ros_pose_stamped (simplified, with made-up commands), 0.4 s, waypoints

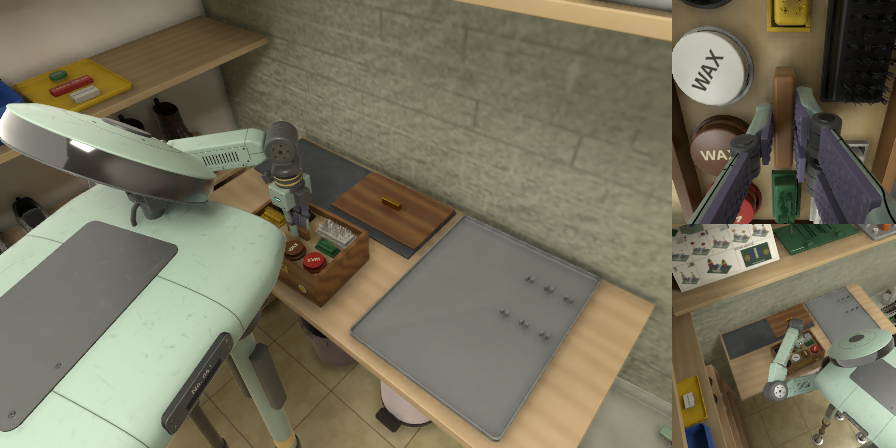R 500 0 108, 0 0 -100, 96 -28 0, 13. Base. Camera -162 -470 864, 64 35 -69, 41 -91 -8
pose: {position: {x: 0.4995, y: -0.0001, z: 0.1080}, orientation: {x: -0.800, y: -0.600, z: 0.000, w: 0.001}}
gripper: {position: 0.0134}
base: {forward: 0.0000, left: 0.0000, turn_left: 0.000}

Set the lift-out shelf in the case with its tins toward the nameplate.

pose: {position: {x: 0.4989, y: -0.0004, z: 0.0892}, orientation: {x: -0.800, y: -0.600, z: 0.000, w: 0.001}}
gripper: {position: 0.0061}
base: {forward: 0.0001, left: 0.0001, turn_left: 0.000}
